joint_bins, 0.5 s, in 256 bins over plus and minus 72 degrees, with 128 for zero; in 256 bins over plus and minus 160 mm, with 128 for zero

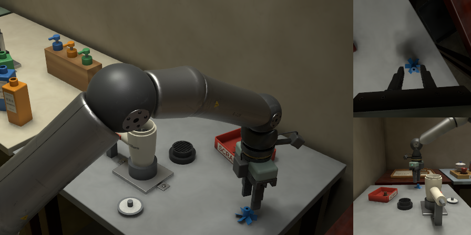R joints 35 43 25 83 -20 59 -155, 605 -194 56, 0 0 -100, -50 -87 0, 36. Torso joints 429. Camera -128 -620 804, 63 56 -55, 67 -74 2

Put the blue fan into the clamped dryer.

129 126 128 133 128 124 129 83 128
